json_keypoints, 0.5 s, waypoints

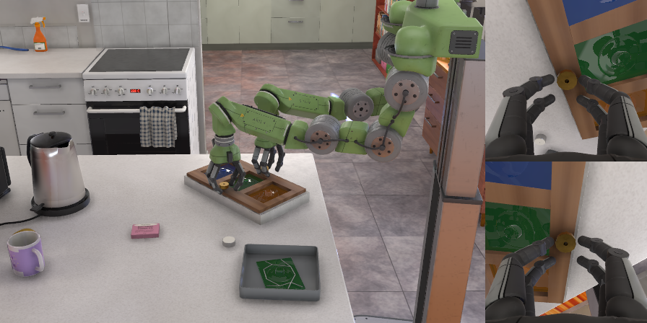R 488 -12 63, 0 0 -100, -49 -87 0, 36, tips 18 -26 146, 18 26 147, -18 26 146, -18 -26 146. L 602 139 65, 0 0 -100, -83 -55 0, 36, tips 19 26 146, 18 -26 146, -18 -26 147, -18 26 146. Base. Camera 229 1769 918, 17 -89 -42, -98 -19 -1
{"right": {"points": [487.3, -11.5, 183.0, 501.2, 12.5, 63.0, 473.9, -36.3, 63.1], "thumb": [18.4, -25.7, 146.2], "index": [18.4, 26.2, 146.9], "middle": [-18.4, 25.7, 146.4], "ring": [-18.4, -25.7, 146.4]}, "left": {"points": [601.8, 139.1, 184.9, 578.2, 123.5, 65.0, 625.1, 154.6, 64.9], "thumb": [18.8, 26.3, 146.3], "index": [18.4, -26.0, 146.5], "middle": [-18.4, -25.9, 146.7], "ring": [-18.4, 26.0, 146.4]}, "base": [0.0, 0.0, 0.000]}

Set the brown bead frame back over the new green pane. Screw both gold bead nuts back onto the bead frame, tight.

{"right": {"points": [488.5, -31.0, 183.2, 472.0, -8.0, 63.1, 503.9, -55.0, 63.2], "index": [18.4, 26.0, 146.9], "middle": [-18.4, 25.0, 146.6], "ring": [-18.4, -25.5, 146.5]}, "left": {"points": [593.4, 121.9, 184.3, 596.4, 93.4, 64.4, 589.8, 149.8, 64.2], "index": [18.4, -26.1, 146.4], "middle": [-18.4, -25.6, 146.8], "ring": [-18.4, 25.2, 146.6]}, "base": [0.3, -0.3, 0.000]}
